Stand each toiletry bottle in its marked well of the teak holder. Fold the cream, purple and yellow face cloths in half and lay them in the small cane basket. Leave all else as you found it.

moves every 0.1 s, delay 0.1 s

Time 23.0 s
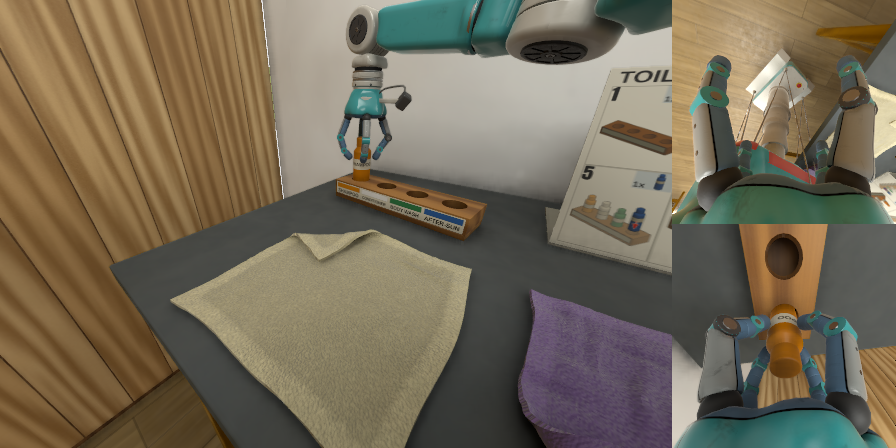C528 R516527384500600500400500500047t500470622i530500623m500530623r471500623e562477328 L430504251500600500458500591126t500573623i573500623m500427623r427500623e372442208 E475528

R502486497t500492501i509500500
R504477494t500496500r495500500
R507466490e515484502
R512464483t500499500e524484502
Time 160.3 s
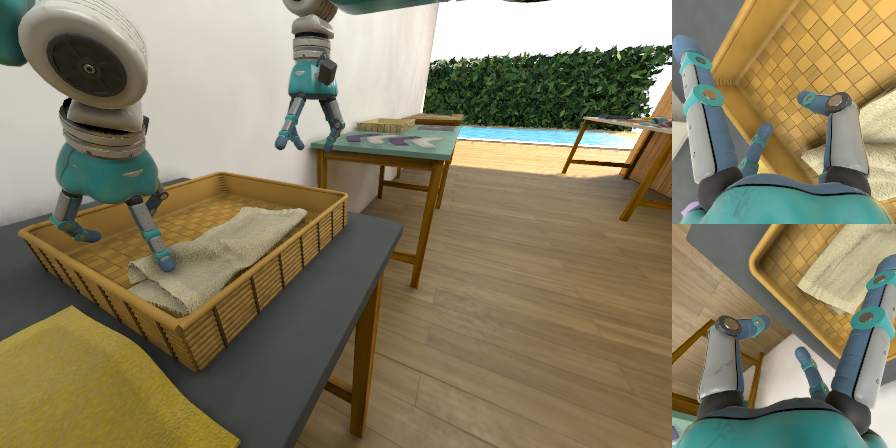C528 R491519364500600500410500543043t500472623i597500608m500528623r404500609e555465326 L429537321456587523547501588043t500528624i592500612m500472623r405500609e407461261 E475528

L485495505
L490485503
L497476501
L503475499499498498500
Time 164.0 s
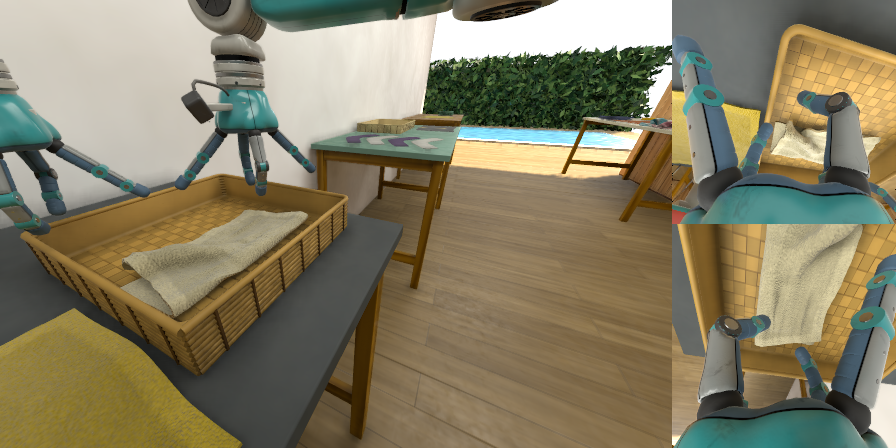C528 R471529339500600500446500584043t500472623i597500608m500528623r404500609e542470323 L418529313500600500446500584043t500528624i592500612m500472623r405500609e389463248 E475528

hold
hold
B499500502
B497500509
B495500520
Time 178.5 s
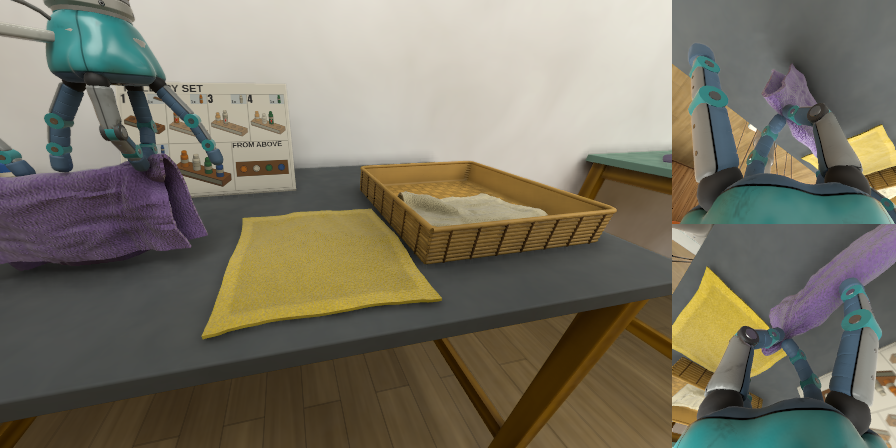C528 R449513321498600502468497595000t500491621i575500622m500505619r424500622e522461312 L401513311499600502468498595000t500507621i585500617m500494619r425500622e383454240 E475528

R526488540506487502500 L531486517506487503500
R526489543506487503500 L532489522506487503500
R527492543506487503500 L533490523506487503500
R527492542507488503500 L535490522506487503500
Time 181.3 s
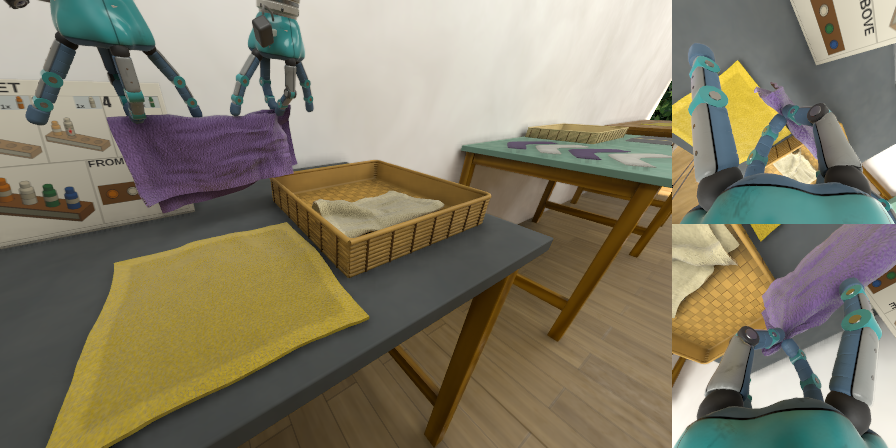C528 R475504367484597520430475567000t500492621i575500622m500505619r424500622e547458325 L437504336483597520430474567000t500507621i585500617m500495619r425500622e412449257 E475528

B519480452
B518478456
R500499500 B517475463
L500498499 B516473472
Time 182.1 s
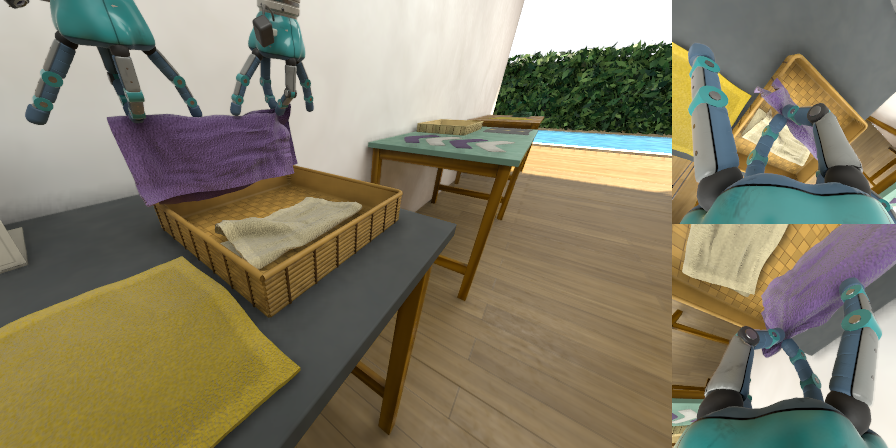C528 R475504367484597520430475567000t500492621i575500622m500505619r424500622e549458324 L437504336483597520430474567000t500507621i585500617m500495619r425500622e412449260 E475528

hold
hold
hold
hold
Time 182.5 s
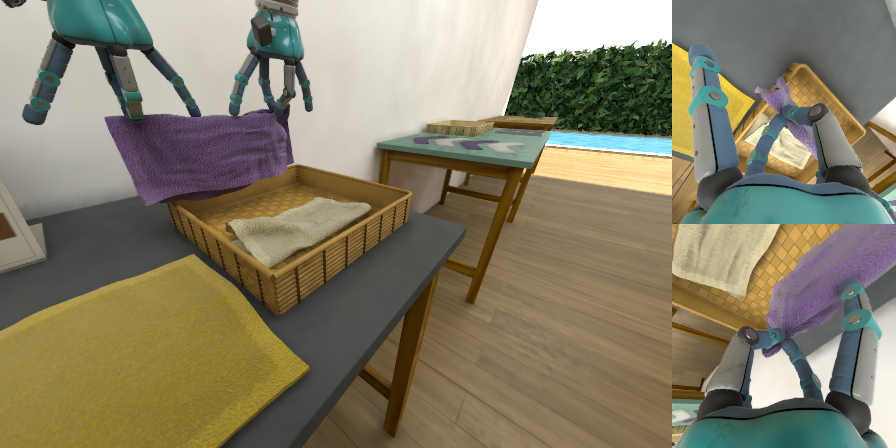C528 R475504366484597520430474567000t500492621i575500622m500505619r424500622e549458324 L437504335483596520430474567000t500507621i585500617m500495619r425500622e412449260 E475528

R500498499
L501498499
hold
hold
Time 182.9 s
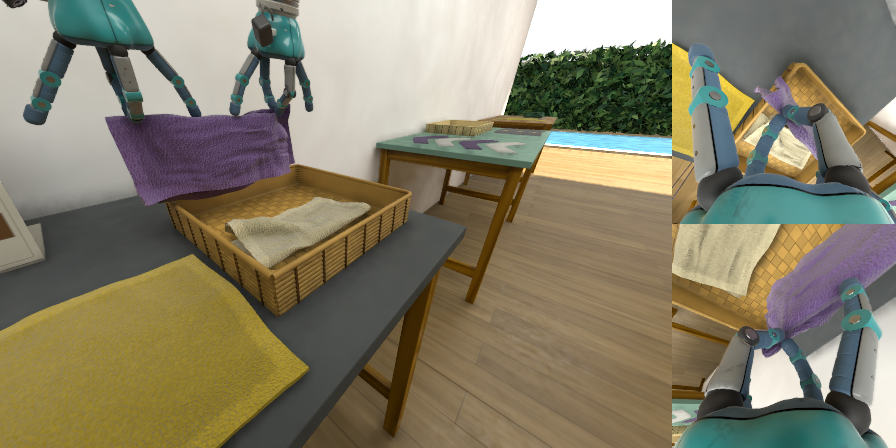C528 R475504366484597520430475567000t500492621i575500622m500505619r424500622e549458324 L437504335483597520430474567000t500507621i585500617m500495619r425500622e412449260 E475528

hold
B500500500
hold
hold
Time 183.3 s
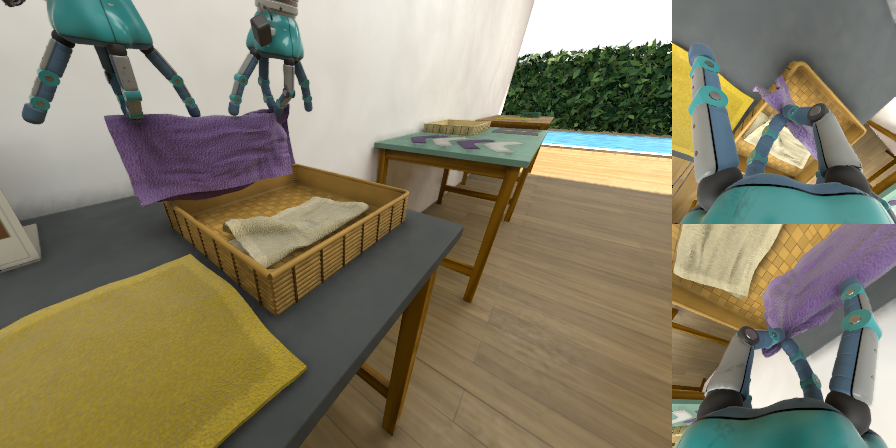C528 R475504367484597520430474567000t500492621i575500622m500505619r424500622e549458325 L437504335483597520430474567000t500507621i585500617m500495619r425500622e412449260 E475528

R497499499500499500500 L498498499
R497500504502498501500 L499500501502498501500
R504497507504497504500 L507498503504497504500
R513497513506497506500 L516496508506496506500
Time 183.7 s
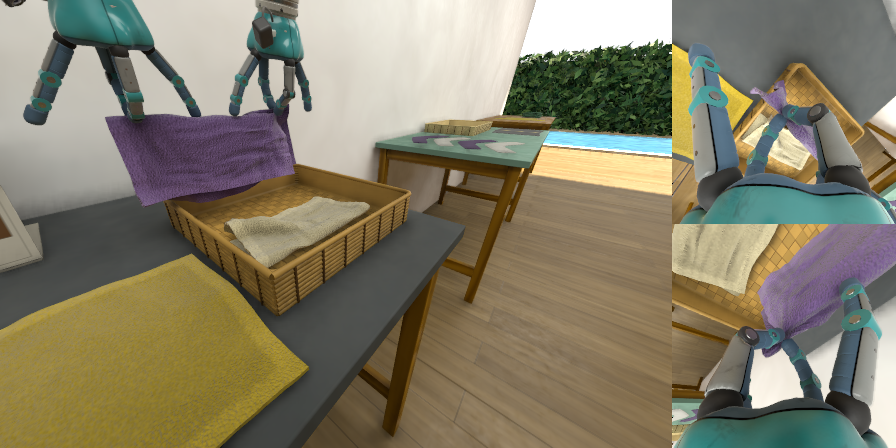C528 R475503368481596522429471564000t500492621i575500622m500505619r424500622e551459325 L438504336480595522429470564000t500507621i585500617m500495619r425500622e413448261 E475528

R516499519508496508500 L520497513508495508500
R515499523510495509500 L521499516509495509500
R516498524510495509500 L522498516510495509500
R515497521509495509500 L521497513509494508500
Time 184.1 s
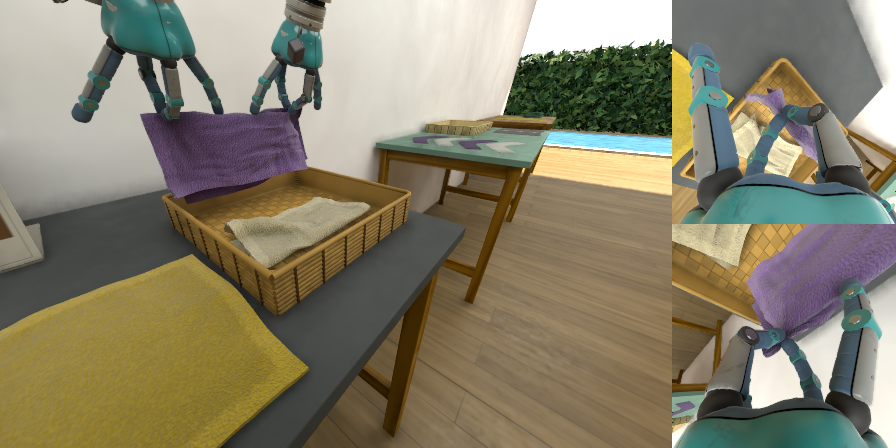C528 R481504378467589532429455554000t500492621i575500622m500505619r424500622e563462327 L446503343467589532429454554000t500507621i585500617m500495619r425500622e425448265 E475528

R513497518508495508500 L518497511508495507500
R509498513506496505500 L512498508506496506500
R506498509505498503500 L508499505504498504500
R502498504503499502500 L504499502502499502500
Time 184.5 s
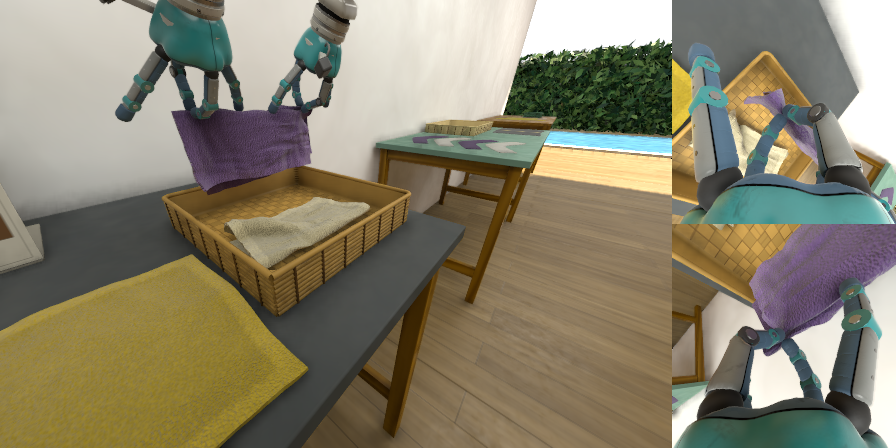C528 R484503384458583537430445546000t500492621i575500622m500505619r424500622e569464327 L451503347458583537430444545000t500507622i585500617m500495619r425500622e434449266 E475528

R501498501
L500498500
R501498499500500500500
hold
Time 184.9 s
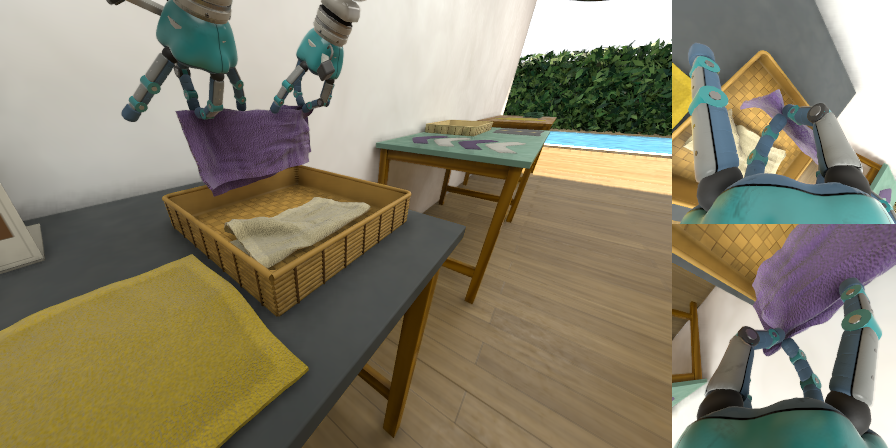C528 R484503385457582538431443544000t500492621i575500622m500506619r424500622e570465327 L452503348457582538431443544000t500507622i585500617m500495619r425500622e436450267 E475528

hold
hold
hold
hold
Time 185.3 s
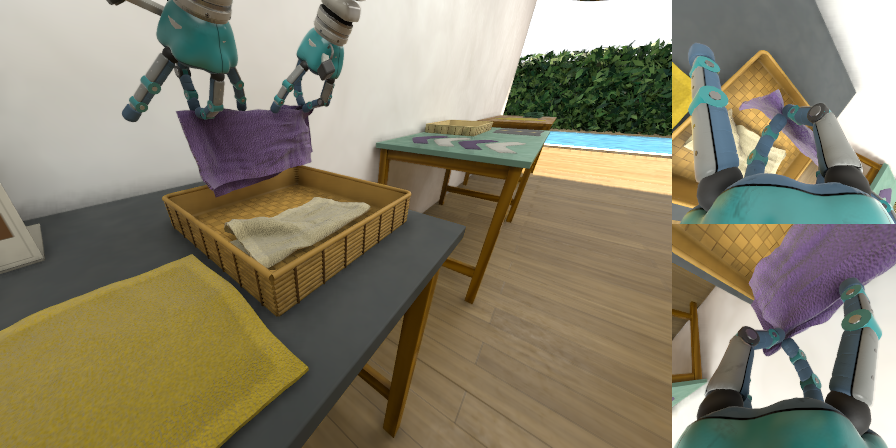C528 R484503385457582538431443544000t500492621i575500622m500506619r424500622e570465327 L452503348457582538431443544000t500507622i585500617m500495619r425500622e436450267 E475528

hold
hold
hold
R500508499499500498500 L500508498499500499500
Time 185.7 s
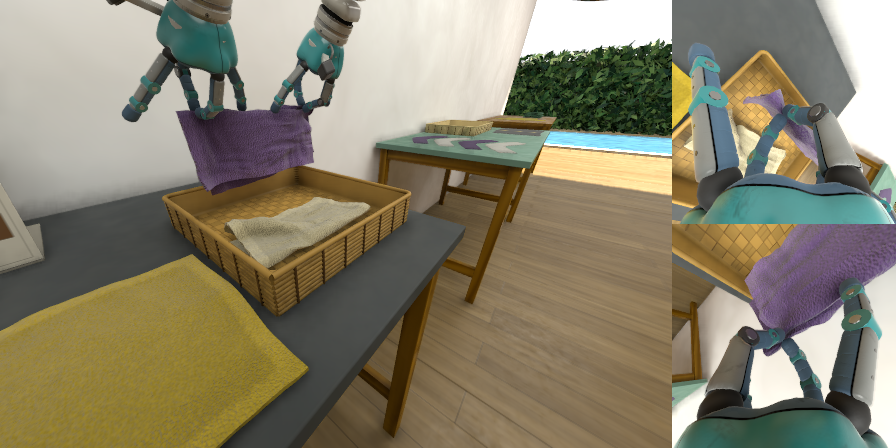C528 R484503385457582538431443544000t500492621i575500622m500506619r424500622e570465327 L452503348457582538431443545000t500507622i585500617m500495619r425500622e436450267 E475528

R499518498497500497500 L500518498497500497500
R499527498496500496500 L499527498496500496500
R500530498496500496500e492508500 L500529497497500496500
R503529496e498511501 L503530495498500497500
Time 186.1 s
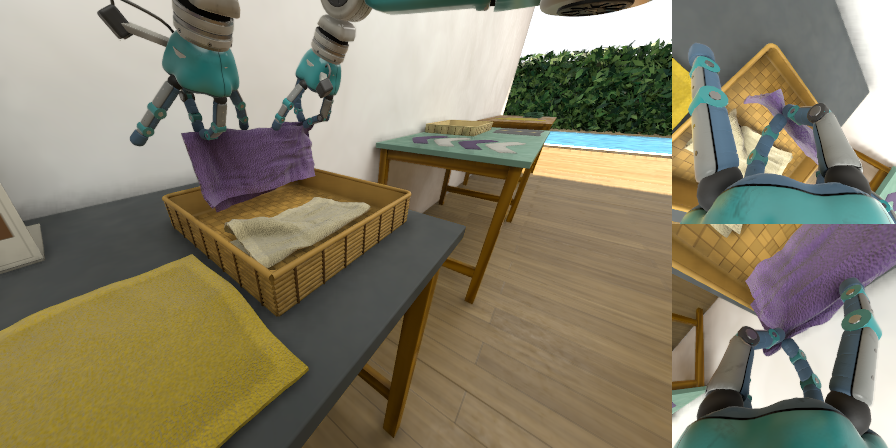C528 R484514384462586534428449547000t500492621i575500622m500505619r424500622e567469328 L452514347461586534428449547000t500507622i585500617m500495619r425500622e435456268 E475528

R505526494499500499500e505512500 L505527494
R510524491499500498500 L509524491499500498500
R513519489498500497500 L513519488497500497500
R515517486497500496500 L515517486496500497500
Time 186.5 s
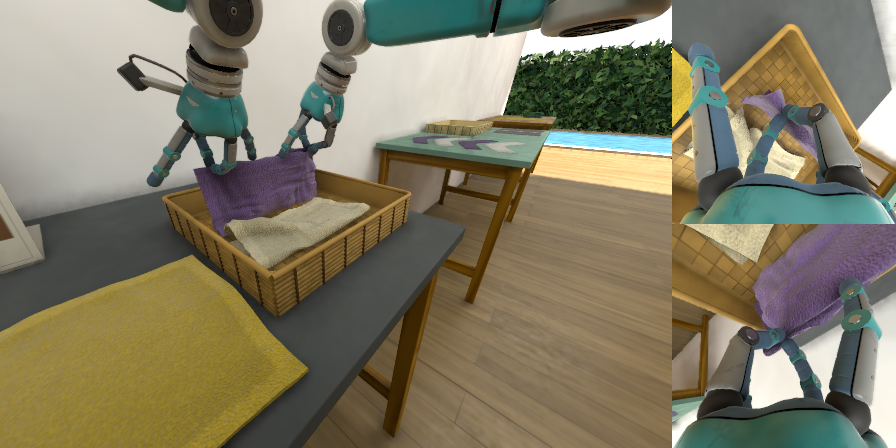C528 R488526380464588531426453548000t500492621i575500622m500505619r424500622e571473328 L455525344464588531426453548000t500507621i585500617m500495619r425500622e434461269 E475528

R516515486497500496500 L517516485497500496500
R517515485496500496500 L517515485497500496500
R517514485496500496500 L516513485497500496500
R516512485497500496500 L517512485496500496500
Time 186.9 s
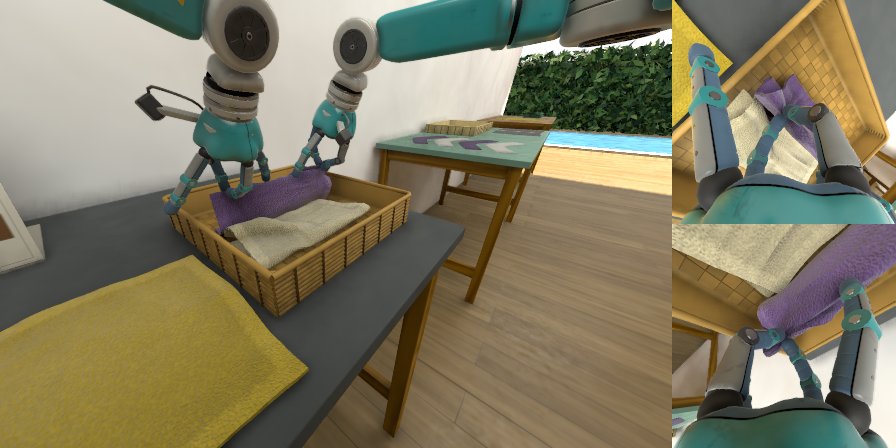C528 R495533374470592527424460551000t500492621i575500622m500505619r424500622e576475327 L463533337470591527424460551000t500507621i585500617m500495619r425500622e435464269 E475528

R516510485497500496500 L516511485496500496500
R516509485496500496500 L516509485497500496500
R516508486496500496500 L516508485497500496500
R516507485497500496500 L516508485496500496500
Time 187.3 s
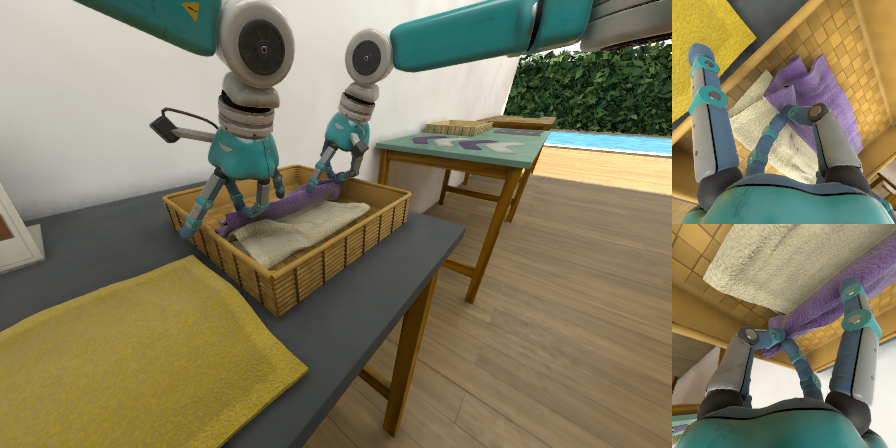C528 R502538368475594522422467553000t500492621i575500622m500505619r424500622e581475327 L470538331475594522422467553000t500507621i585500617m500495619r425500622e435466269 E475528

R515507486497500496500e510497498 L516508486496500496500
R514506487497500497500 L515506487497500497500
R512505489497500497500 L512504489498500497500
R507503493 L507502493
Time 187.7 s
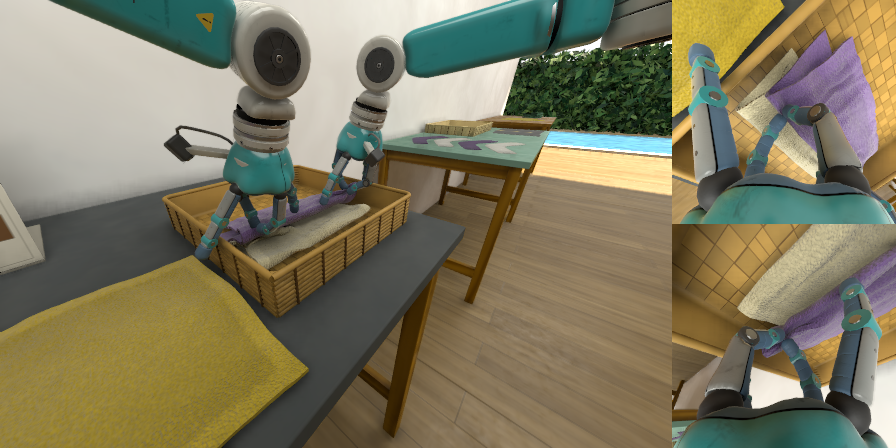C528 R508541363480596518420473554000t500492621i575500622m500505619r424500622e585475326 L476541326480596517420474554000t500507621i585500617m500495619r425500622e436468269 E475528

R502500497
hold
hold
hold
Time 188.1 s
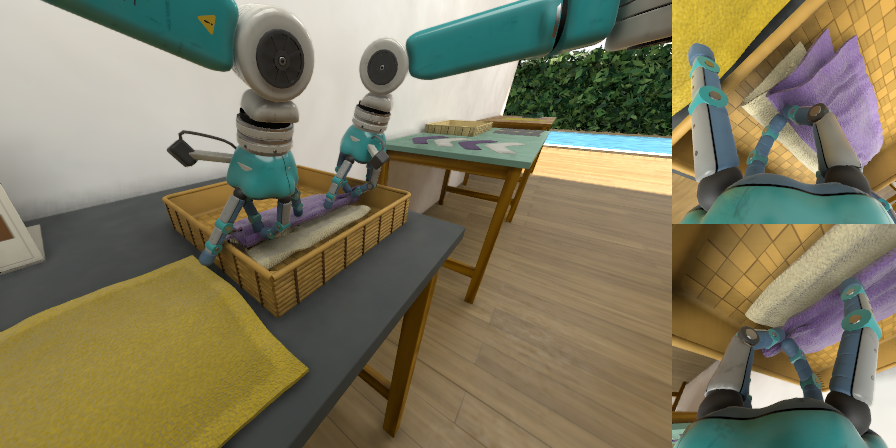C528 R509542362481597517420474554000t500492621i575500622m500505619r424500622e586475326 L477542325480597517420474554000t500507621i585500617m500495619r425500622e436468269 E475528

Rt500526478i501500500m500468468 Lt500474477m500531469
R500497500t500518486i506500497m500477480r495500497 L500498499t500482485i502500498m500523480r494500497
Rt500499497i514500492m500499497r488500494 Lt500501497i507500494m500501497r488500494
Rt500485501m500517503r484500491 Lt500516502i508500494m500483504r480500487
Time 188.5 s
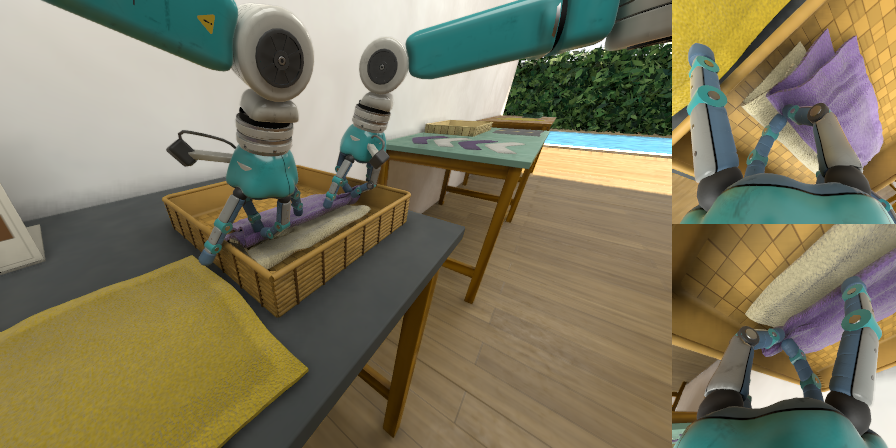C528 R509541362481597517420474554001t500491621i580500620m500505619r420500620e586475326 L477542325480597517420474554000t500509621i587500616m500496618r420500620e436468269 E475528

Rt500483502i515500490m500521504r486500491 Lt500518502i509500493m500478505
Rt500484503i511500492m500522505 Lt500516502i506500495m500478505
Rt500494501i507500495m500510502 Lt500506501i503500497m500489502r497500497
Ri504500497m500503501r496500497 Li502500498m500497500r497500497
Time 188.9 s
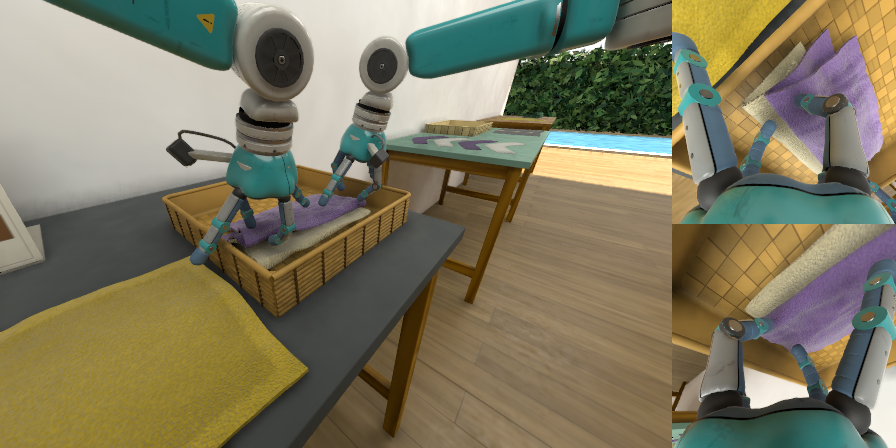C528 R509541362481597517420474554038t500474623i595500610m500525623r407500611e586475326 L477541325480597517420474554038t500526623i594500611m500475623r407500611e436468269 E475528

Rr497500497 Lm500501500r497500497
R500497499t500498500m500503500 L500497499t500503500i502500498m500497500r498500498
R500490499499499499500m500503500r497500497 L500490500499500499500
R500482499498499498500r498500498 L500482500498500498500
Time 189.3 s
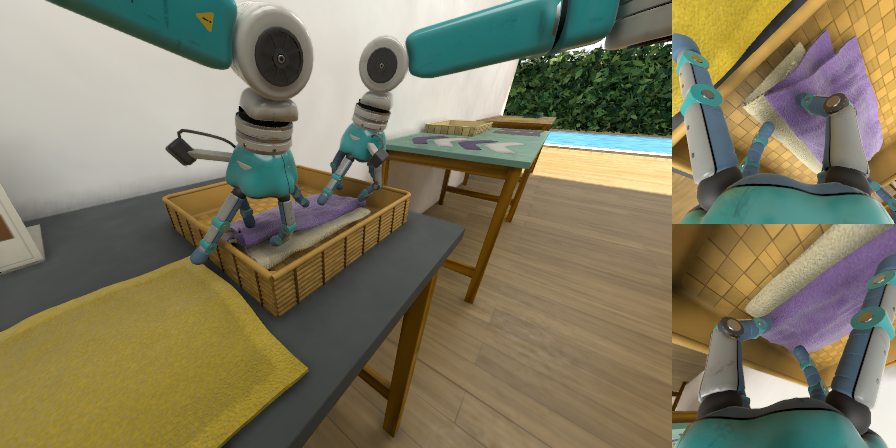C528 R509540362481597516419475554041t500473623i597500608m500527623r406500611e585474326 L476540325481597517420475554041t500527623i593500611m500473623r408500612e435467269 E475528

R498475502498500498500 L497475501498500497500t500501500m500499500r496500496
R495471505498500498500 L494471503498500497500i502500498
R491470508 L490470506
R490471510r498500498 L488471508
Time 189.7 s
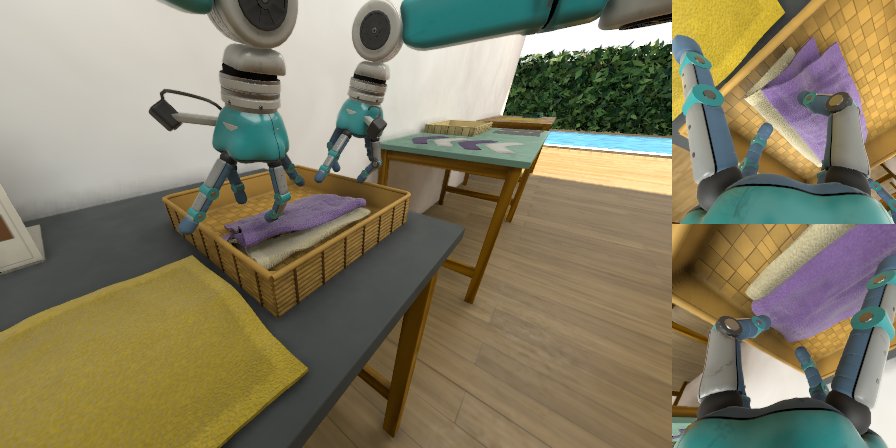C528 R507529365484598514419479554043t500472623i597500608m500528623r407500611e582469327 L474529327484598514419479555043t500528623i592500612m500472623r408500612e432462269 E475528

R492476509 L489477507i504500496
R494484505500500500500 L493484504
R497491502r498500498 L496491502
R499495501 L499495500
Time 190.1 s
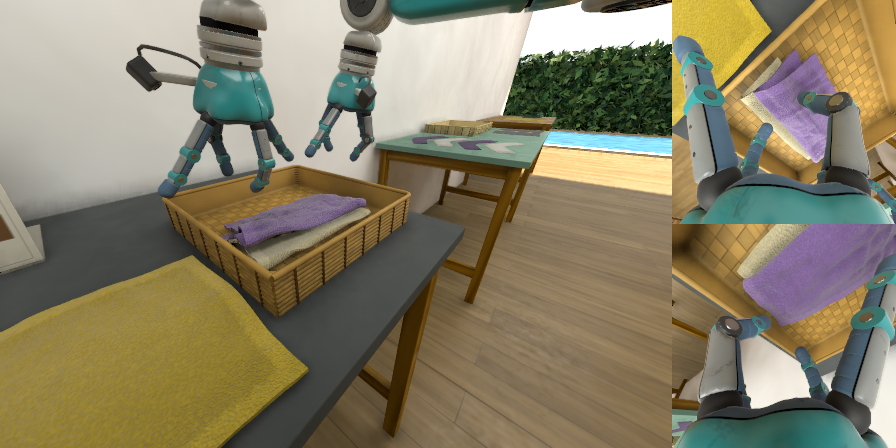C528 R504522368484598514419479555043t500472623i597500608m500528623r408500612e578467327 L470522329484598514419479555043t500528623i592500612m500472623r408500612e431459268 E475528

Rr498500498
Rr498500498
hold
hold
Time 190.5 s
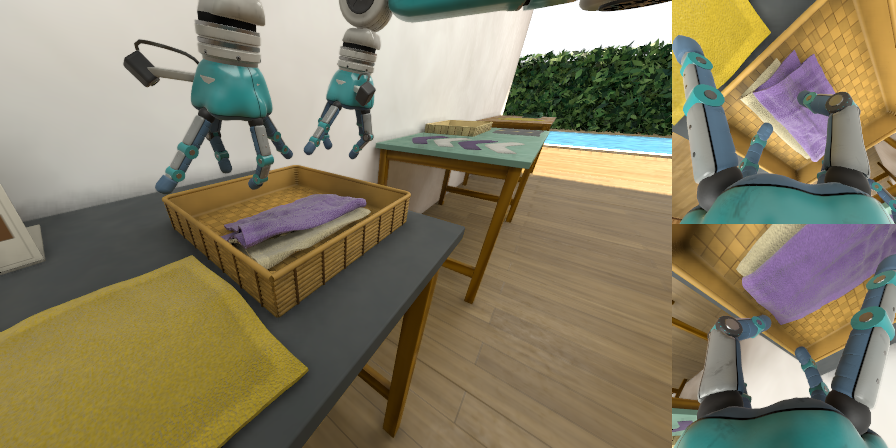C528 R504521368484598514419479555043t500472623i597500608m500528623r410500614e577467327 L470521329484598514419479555043t500528623i592500612m500472623r408500612e431458268 E475528

R511497502 L500500507502500498500
R523496505r496500497e517495498 L501500515505501495500
R536494509e527495495 L502500523509501493500
R544493512e532495492 L501499530511501491500
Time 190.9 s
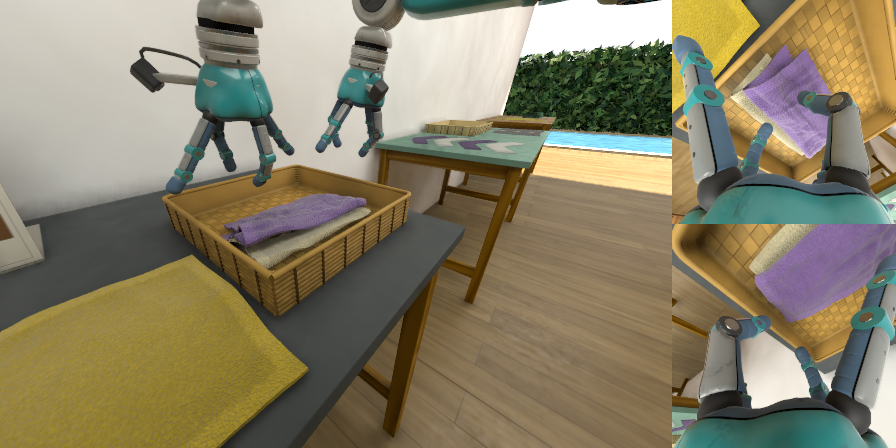C528 R510520370484598514419479555043t500472623i597500608m500528623r409500613e581465327 L471522334489598519418480554043t500528623i592500612m500472623r408500612e431459268 E475528

R548493512r497500497 L501499534512502490500
R546493511r497500497 L501501535513502489500
R536494509r497500497 L501500536514502489500
R524495506r498500498 L502501535513502489500
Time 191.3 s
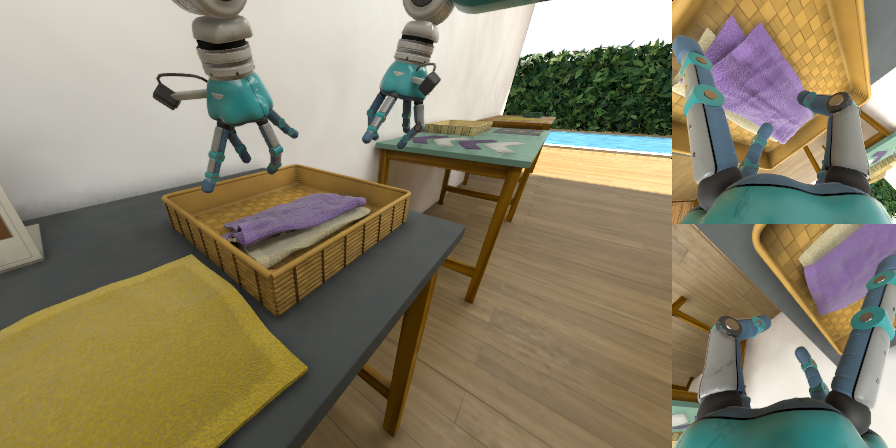C528 R531518376484598514419479555043t500472623i597500608m500528623r407500612e596463322 L471522352507592539417484553043t500528623i592500612m500472623r408500612e431466269 E475528

R512497503 L502502533513502490500
L501504530512501490500
Rr498500498 L501510521508501493500
Rr496500496 L501517512505500497500
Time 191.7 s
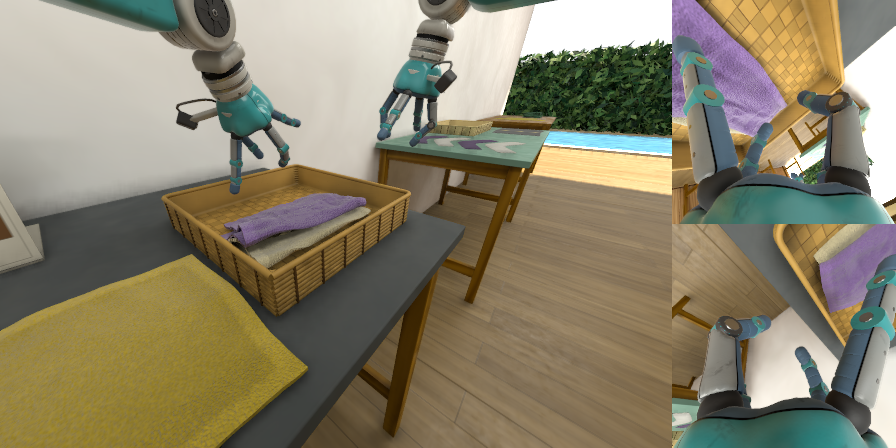C528 R534517377484598513419479555043t500472623i597500608m500528623r408500613e598463321 L472525365520583552416487552043t500528623i592500612m500472623r408500612e436474269 E475528

L501522505
L500523500
L501518499
L500513499
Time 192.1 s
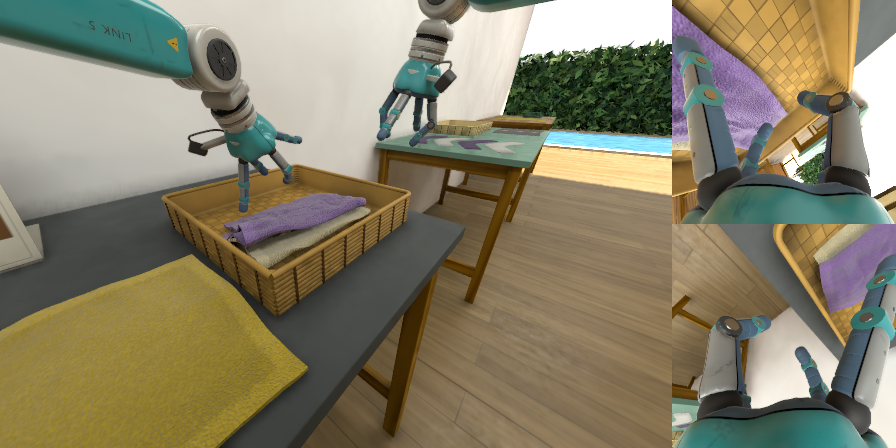C528 R534517377484598514419480555043t500472623i597500608m500528623r408500612e598463321 L472534366520582554415487552043t500528623i592500612m500472623r408500612e439480269 E475528

L501510499500501500500
L500509499
L500505499
hold
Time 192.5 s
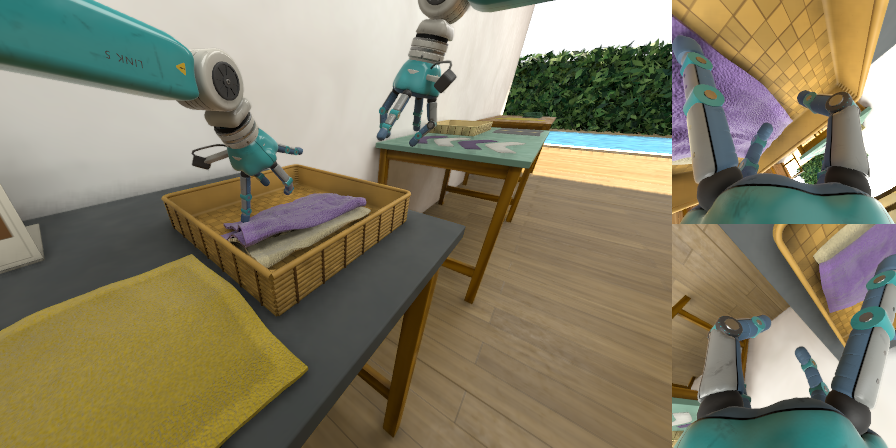C528 R534517377484598514419480555043t500472623i597500608m500528623r408500612e598463322 L472538366521582554416487553043t500528623i592500612m500472623r408500612e441482269 E475528

R501499499 Li505500495
hold
Li506500494
L499500497i507500493
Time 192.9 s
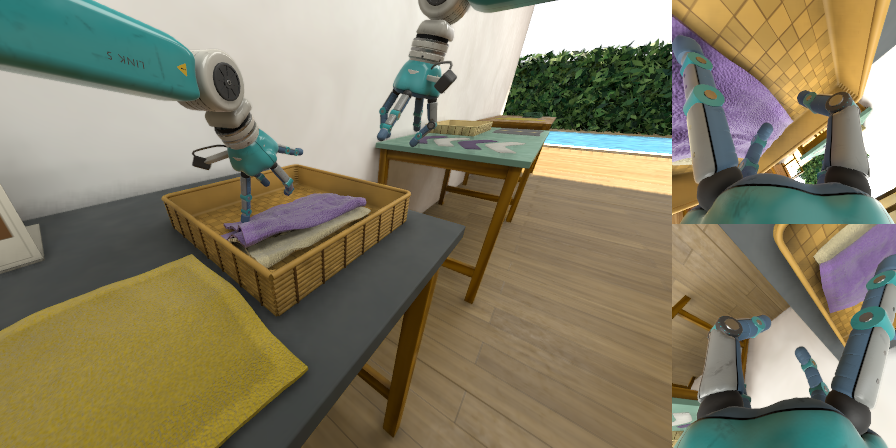C528 R534517377484598514419479555043t500472623i597500608m500528623r408500612e598463322 L472538366520582553416487553043t500528623i592500612m500472623r408500612e441483269 E475528

L497500494i507500493
L496500492i506500494
L496500492i506500493
L497500494i506500493
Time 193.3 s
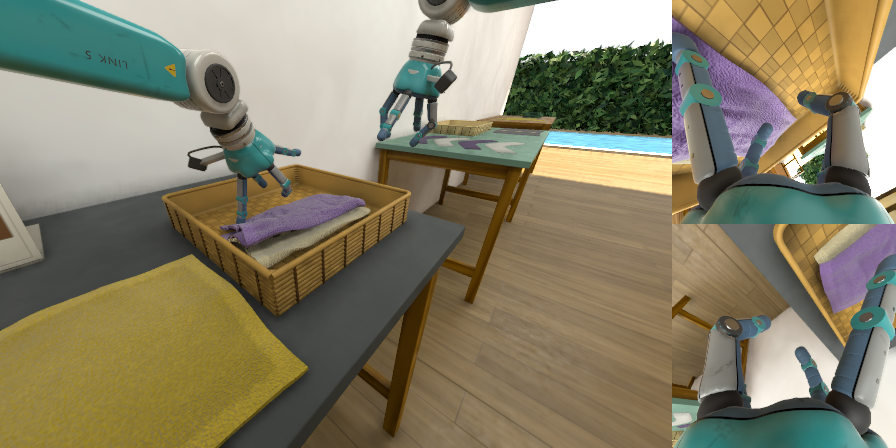C528 R534517377484598514419480555043t500472623i597500608m500528623r408500612e598463322 L471538364521582554416487553043t500528623i595500610m500472623r408500612e434481269 E475528

Li506500492
Li506500492
Li505500492
Li505500493
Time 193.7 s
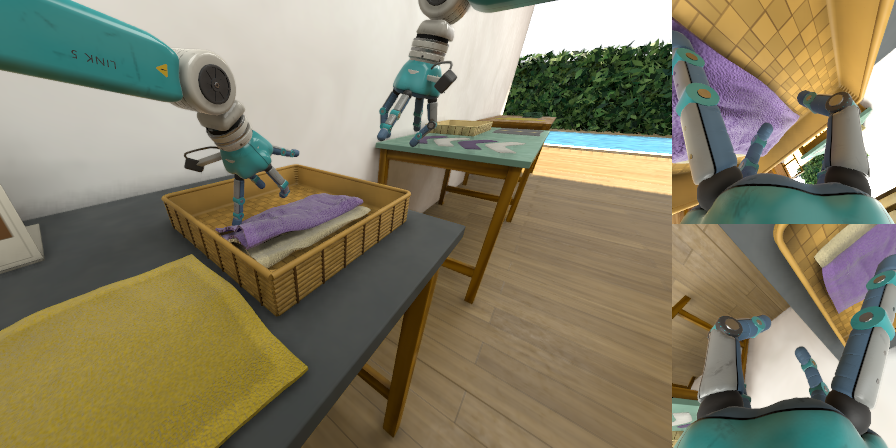C528 R534517377484598514419480555043t500472623i597500608m500528623r408500612e598463321 L471538363521582554416487553043t500528623i597500608m500472623r408500612e433481268 E475528

Li505500492
Li505500492
L498499496i505500492
L496499492i505500492
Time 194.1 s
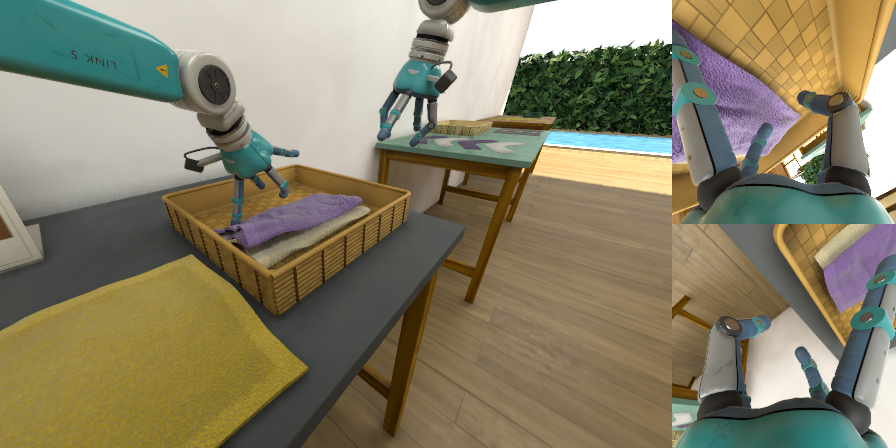C528 R534517377484598514419479555043t500472623i597500608m500528623r408500612e598463321 L470539363521582553416487553043t500528623i599500605m500472623r408500612e431481268 E475528

R500498499 L494498491i504500493
L495495491i504500493
L498486494i503500493
L500475497i502500496
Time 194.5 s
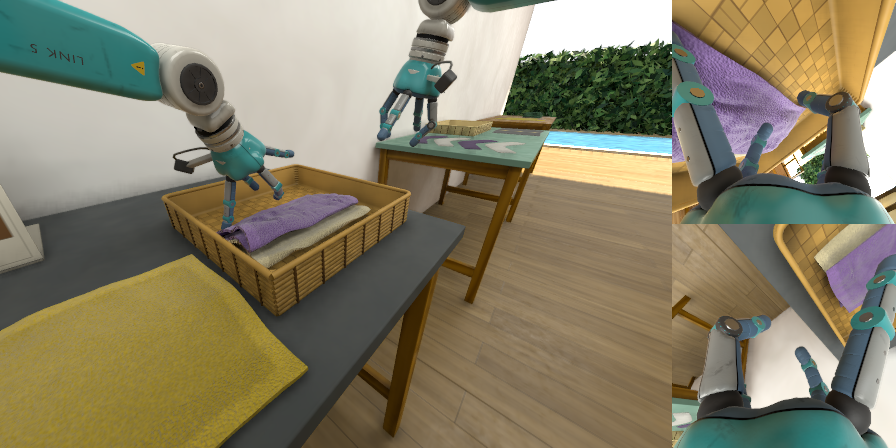C528 R534517377484598513419480555043t500472623i597500608m500528623r408500612e598463321 L468536359521582554416487552043t500528623i601500603m500472623r408500612e425478267 E475528

L500469498i497500503
R499498499 L500469495499500500500i495500505
R492499497 L499475488495499503500
R483500494 L499483479491499507500
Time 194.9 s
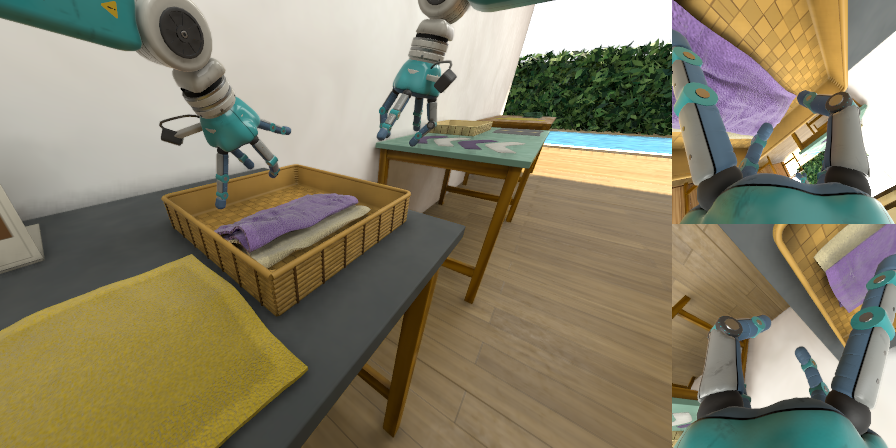C528 R533517376484598514419479555043t500472623i597500608m500528623r408500612e597463322 L468525357519584551416487552043t500528623i595500609m500472623r408500612e422470267 E475528

R473501491500500499500 L498489470488498509500i501500499
R465501488499500499500 L498492464486498510500
R460502487499500499500e471500508 L497493462485498511500
R459502487499500499500e469499507 L498494462485499512500i503500497
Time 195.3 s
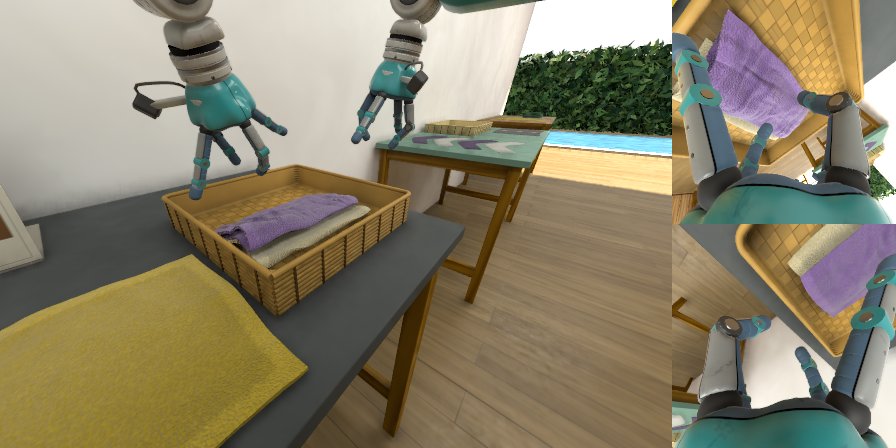C528 R519519372486598513419481555043t500472623i597500608m500528623r408500612e588464325 L467522342505594534417485553043t500528623i594500610m500472623r408500612e421462266 E475528

R460501487 L498494462485499511500
R464502488499500499500 L498495465486499510500
R473501491 L498495474489499508500i502500498
R483500493 L499497482493499506500
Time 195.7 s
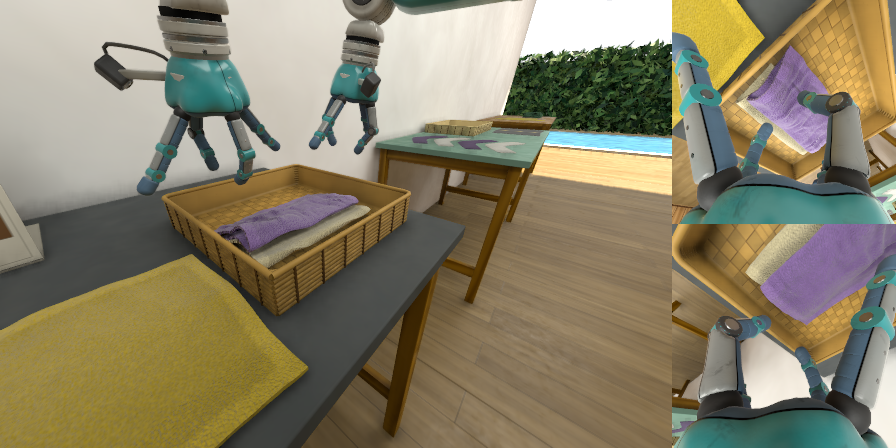C528 R504520367487598512418483555043t500472623i597500608m500528623r408500612e576465327 L465520328490598515418483555043t500528623i594500610m500472623r408500612e423457266 E475528

R492499496 L500497490496499503500
R497498498 L501498495
Li502500498
hold
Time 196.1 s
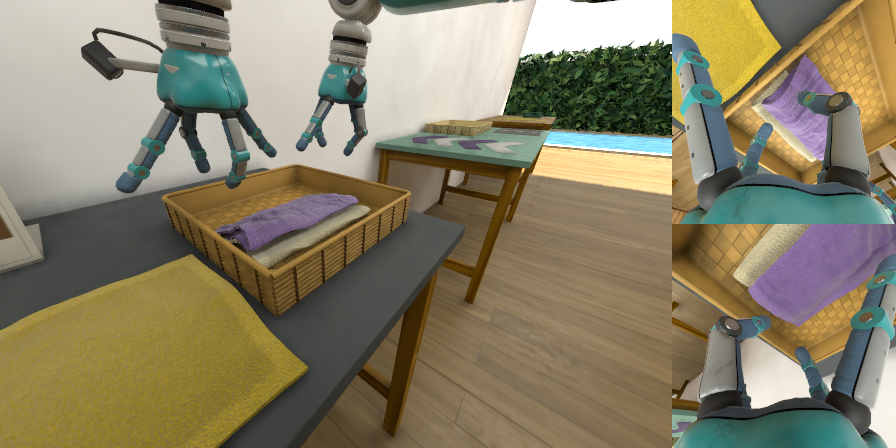C528 R501520366487598512418483555043t500472623i597500608m500528623r408500612e574465327 L465520325487598511418483555043t500528623i593500611m500472623r408500612e423456266 E475528

hold
Li502500498 E509501
E533504
E565508
Li502500498 E594512
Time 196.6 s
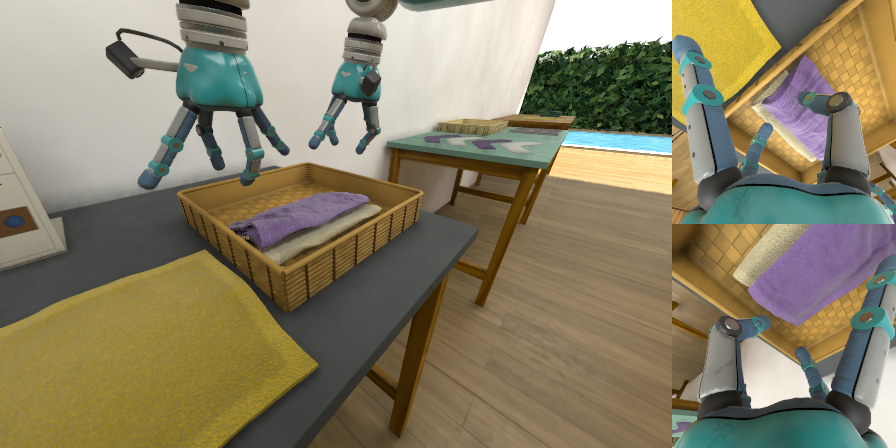C528 R511520366488598513423483561043t500472623i597500608m500528623r408500612e581465322 L472520327488598512422483561043t500528623i592500612m500472623r408500612e426456272 E479528

Lr498500498 E608514
Li504500496 E602513
Lr496500496 E575510
hold
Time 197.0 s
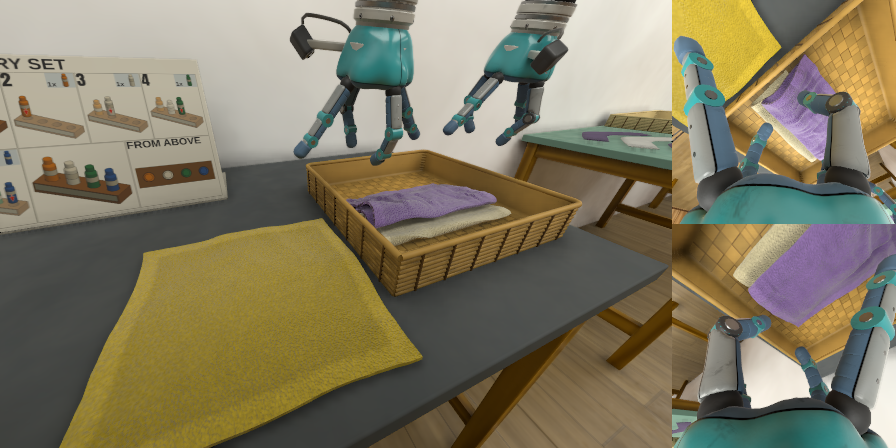C532 R574518347495598517459483589043t500472623i597500608m500528623r408500612e616463276 L521518330495599516458483589043t500528623i592500612m500472623r409500613e455455302 E506532

hold
hold
hold
hold
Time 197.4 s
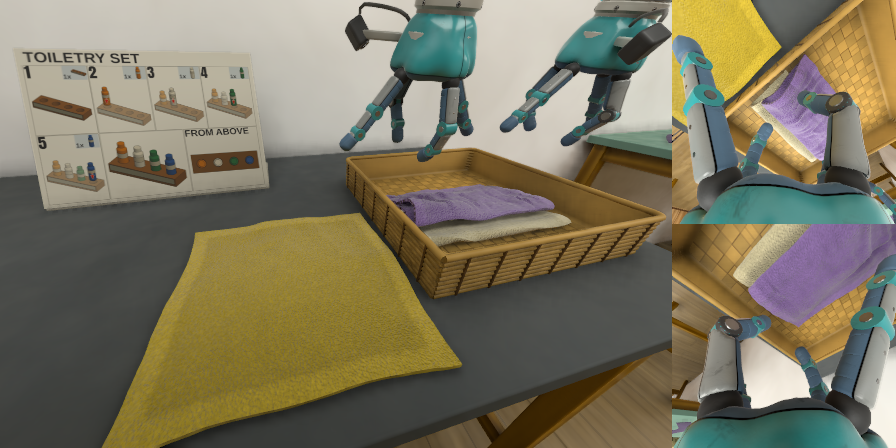C532 R581518342496598517464483592043t500472623i597500608m500528623r408500612e618463269 L528518329496598517464483592043t500528623i592500612m500472623r408500612e460454305 E510532

hold
hold
R491500495499500500500 L491500494
R480502489498500500500 L481502489499500500500
R468504483498500499500 L469505483497500499500
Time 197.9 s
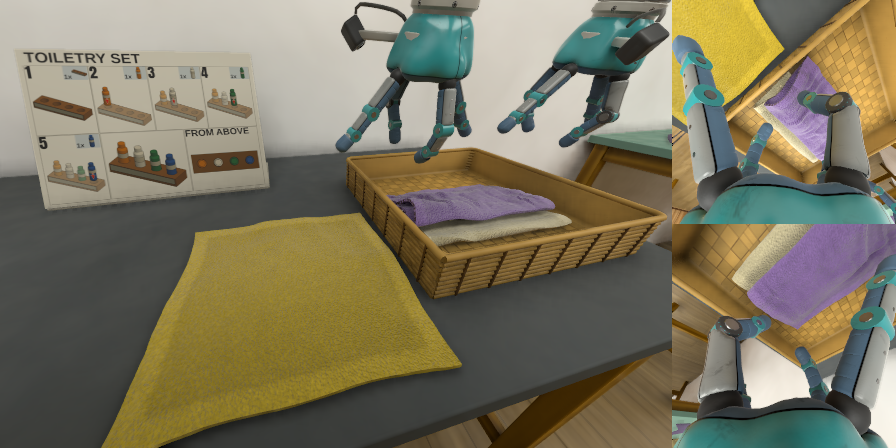C532 R577519340496599516464484592043t500472623i597500608m500528623r408500612e618463270 L524519327496599516464483592043t500528623i592500612m500472623r408500612e455454306 E510532

R460506479497500499500 L462506478497500499500
R455507476496500499500e488499509 L457507475497500499500e457493506
R453507475496500499500 L455508474496500500500
R452507474497500499500 L454507474496500500500
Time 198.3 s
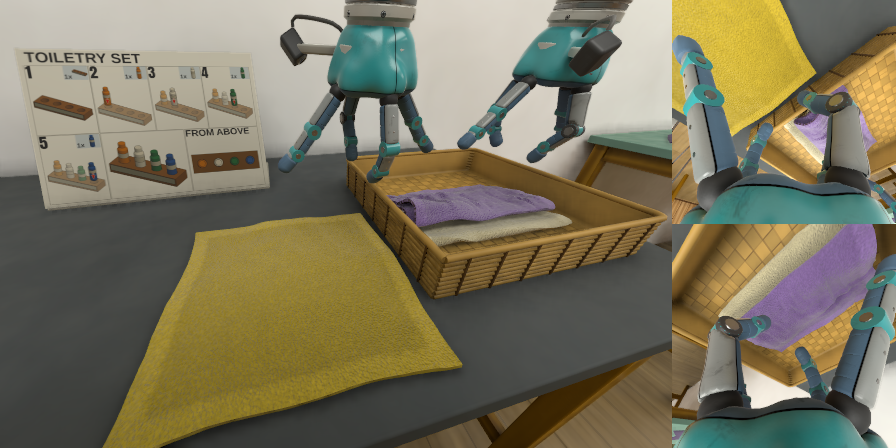C532 R559522330498599511464489593043t500472623i597500608m500528623r408500612e612464274 L506523317497599512464488593043t500528623i592500612m500472623r408500612e437451309 E510532

R452508474497500500500 L454508474496500499500
R453508474496500500500 L454508473496500499500
R453508474496500499500 L455507473496500500500
R452507474496499499500 L455507474496500499500
